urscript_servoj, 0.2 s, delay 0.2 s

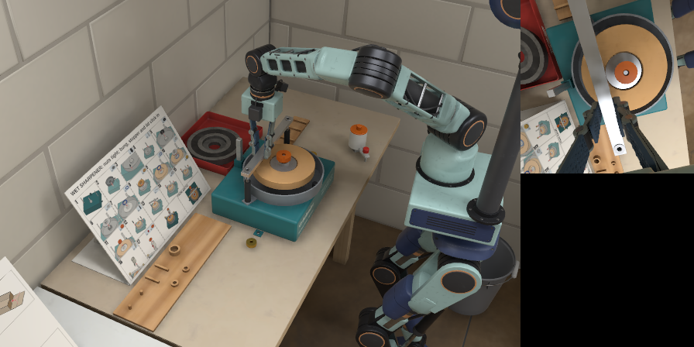R joints -54 50 -71 101 51 68 65, 518 54 987, 1 -1 -100, -99 12 -1, 23. Torso joints 380. Base. Camera 90 1328 2032, 25 -72 -64, -95 -33 1
servoj([-0.9486, 0.8721, -1.2389, 1.7702, 0.8920, 1.1809, 1.1290])
rq_move(212)
set_torso([0.380])
set_base([0.000, 0.000, 0.0000])

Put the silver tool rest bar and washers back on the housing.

servoj([-0.9424, 0.8852, -1.2200, 1.7799, 0.9055, 1.1578, 1.1226])
rq_move(255)
